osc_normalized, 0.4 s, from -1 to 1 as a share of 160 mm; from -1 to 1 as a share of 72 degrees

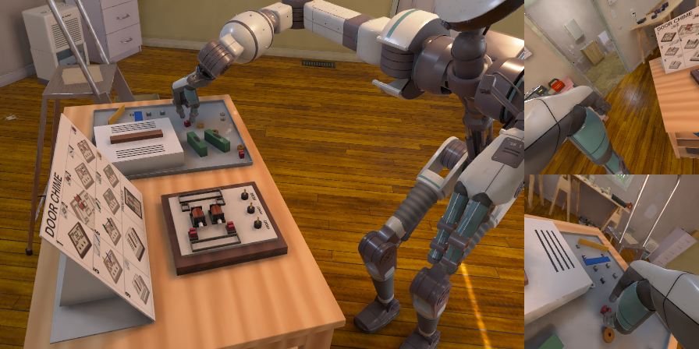R 520 -691 43, 0 0 -100, 19 -98 0, 11, tips 21 36 153, 23 80 154, 9 54 92. L 618 291 294, 0 0 -100, -100 -9 0, 119, tips 22 14 152, 30 -130 154, 6 -130 154. Base. Camera 1180 470 732, -54 -62 -57, -78 63 5

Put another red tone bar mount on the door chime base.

[0.006, -0.002, -0.081, 0.000, 0.000, 0.000, 0.82, 0.000, 0.000, 0.000, 0.000, 0.000, 0.000, 0.000, 0.000, 0.000, 0.000, 0.000, 0.000, 0.000, 0.000, 0.000, -1.00, 0.000, 0.000, 0.000, 0.000, 0.000, 0.000, 0.000, 0.000, 0.000, 0.000, 0.000, 0.000]
